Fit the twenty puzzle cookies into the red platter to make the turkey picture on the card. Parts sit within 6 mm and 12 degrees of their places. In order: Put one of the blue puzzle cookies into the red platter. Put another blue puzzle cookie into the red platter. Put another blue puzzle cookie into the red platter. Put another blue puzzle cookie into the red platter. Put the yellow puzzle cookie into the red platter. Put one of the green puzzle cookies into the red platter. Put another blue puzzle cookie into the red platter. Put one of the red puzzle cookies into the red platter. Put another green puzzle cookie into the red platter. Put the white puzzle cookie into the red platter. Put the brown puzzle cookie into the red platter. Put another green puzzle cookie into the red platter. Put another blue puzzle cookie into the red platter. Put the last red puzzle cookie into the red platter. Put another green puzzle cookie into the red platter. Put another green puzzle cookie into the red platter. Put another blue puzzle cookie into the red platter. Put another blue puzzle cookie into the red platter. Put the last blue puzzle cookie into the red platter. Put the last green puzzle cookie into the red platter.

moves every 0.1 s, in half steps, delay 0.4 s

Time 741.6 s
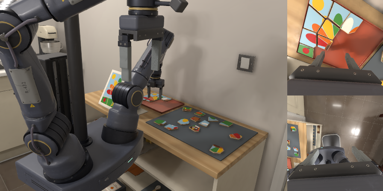C521 R500537380500600500445500416110e429511378 L521637600500600500590500455068e523534537

L504498392499512499500
L500498391497514500500
L496498395499514501500
L494500394500514500500
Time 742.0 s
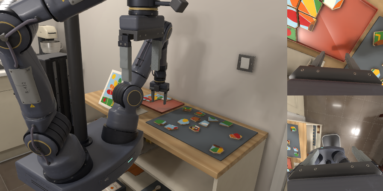C521 R500537380500600500445500416110e429511378 L526636578500600501589500454068e519523525

L493508393500514500500
L493516398500512500500
L493520415497510500500
L495520434497506500500
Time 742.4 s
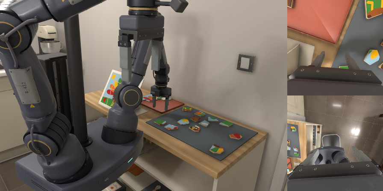C521 R500537380500600500445500416110e429511378 L526636556500600501584500445068e507514516

L495516456500504500500
L498510473
L498504487
hold
